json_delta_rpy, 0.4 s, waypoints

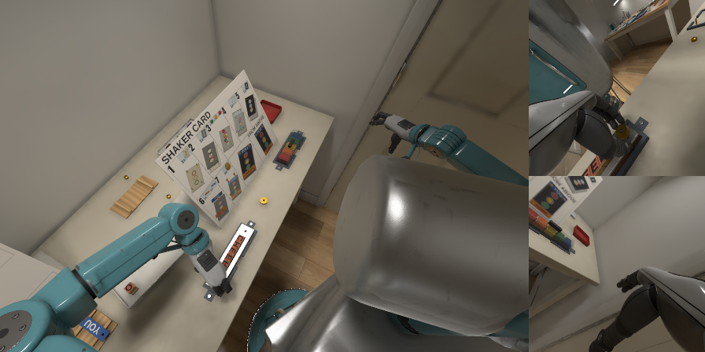R 398 -522 931, 29 -25 -92, 95 -7 32, 96, tips 15 -12 123, 21 106 124, 4 106 125. L 315 172 843, -5 4 -100, 97 23 -4, 30, tips 15 -24 124, 24 -69 126, 6 -69 125. Base. Camera 167 146 1528, 43 -33 -84, -55 -83 4

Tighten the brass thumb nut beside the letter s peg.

{"right": {"position": {"x": -0.1, "y": 0.1, "z": 0.3}, "thumb": {"thumb_x": -0.1, "thumb_y": 0.1, "thumb_z": 0.0}, "index": {"index_x": 0.0, "index_y": -0.1, "index_z": 0.0}, "middle": {"middle_x": -0.1, "middle_y": -0.1, "middle_z": 0.0}}, "left": {"position": {"x": 0.0, "y": -0.1, "z": -0.3}, "rotation": {"roll": 0.0, "pitch": 0.0, "yaw": -0.1}, "grip": 0.02, "thumb": {"thumb_x": 1.8, "thumb_y": -24.2, "thumb_z": -6.8}, "index": {"index_x": -1.6, "index_y": 13.8, "index_z": -4.0}, "middle": {"middle_x": -0.5, "middle_y": 12.9, "middle_z": -4.2}}, "base": {"forward": 0.0, "left": -0.1, "turn_left": 0.0}}
